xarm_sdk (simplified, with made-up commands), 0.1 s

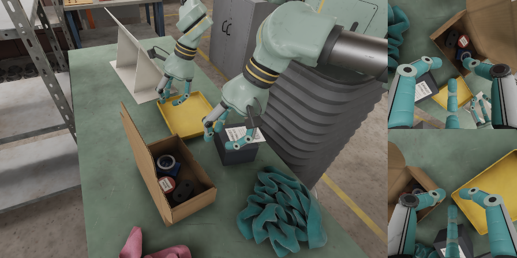R 594 -145 1028, 33 -7 -94, -91 -28 -30, 27, tips 0 -22 146, 19 11 146, -19 11 147. L 588 120 1101, 34 -11 -93, 94 -4 35, 41, tips 0 28 147, 25 -14 147, -25 -14 147. Base. Camera 814 386 1460, -36 -61 -71, -87 49 3
right.set_servo_cartesian([594.5, -145.0, 1027.5, -162.3, -8.8, -76.0])
right.set_gripper_position(164)
right.move_thumb(0.0, -21.7, 146.3)
right.move_index(18.9, 10.7, 146.5)
right.move_middle(-18.8, 11.0, 146.9)
left.set_servo_cartesian([587.7, 120.4, 1101.1, 159.5, 5.2, 85.4])
left.set_gripper_position(244)
left.move_thumb(0.0, 28.3, 146.8)
left.move_index(24.7, -14.1, 146.9)
left.move_middle(-24.7, -14.1, 147.0)
base.move(0.0, 0.0, 0.0)

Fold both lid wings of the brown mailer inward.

right.set_servo_cartesian([634.6, -161.2, 1043.2, -161.1, 5.7, -87.6])
right.set_gripper_position(346)
right.move_thumb(0.0, -39.7, 146.3)
right.move_index(34.9, 19.7, 146.5)
right.move_middle(-34.8, 20.0, 146.9)
left.set_servo_cartesian([626.8, 164.2, 1095.2, 160.7, 15.7, 94.6])
left.set_gripper_position(376)
left.move_thumb(0.0, 40.3, 146.8)
left.move_index(34.7, -20.1, 146.9)
left.move_middle(-34.7, -20.1, 147.0)
base.move(-0.1, 0.0, 0.0)
